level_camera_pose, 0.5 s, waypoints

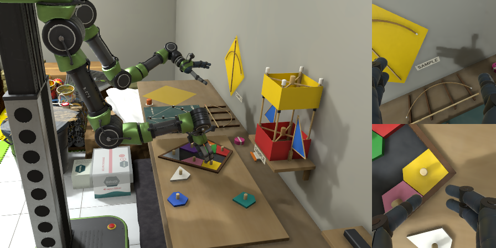R 107 781 1253, 31 95 10, 49 -7 -87, 34, tips 0 -26 146, 12 25 146, -12 25 146. L 131 583 1790, 94 35 0, -14 36 -92, 126, tips 0 75 145, 12 -74 147, -12 -74 147. Base. Camera 866, 1 45 89, 100 -3 0
R527695563531595510549493413034t500500500i500500500m500500500 L533646698594535500486536408126t500500500i500500500m500500500 B500500500

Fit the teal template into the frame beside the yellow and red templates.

R549695534534593485467497406034 L533646697
